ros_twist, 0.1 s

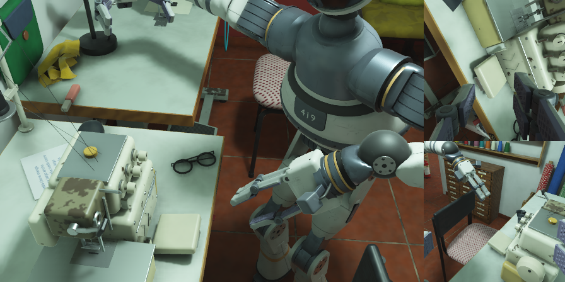R 347 -258 339, 26 92 -30, 96 -25 9, 120. L 410 141 179, 51 -57 -65, 10 -71 70, 42. Camera 770 451 755, -49 -56 -67, -76 65 1

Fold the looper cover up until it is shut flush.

right_twist: {linear: {x: 0.000, y: 0.000, z: 0.000}, angular: {x: 0.00, y: 0.00, z: 0.00}}
right_gripper: {position: 0.120}
left_twist: {linear: {x: 0.065, y: -0.080, z: -0.204}, angular: {x: -0.53, y: 0.48, z: 0.58}}
left_gripper: {position: 0.042}
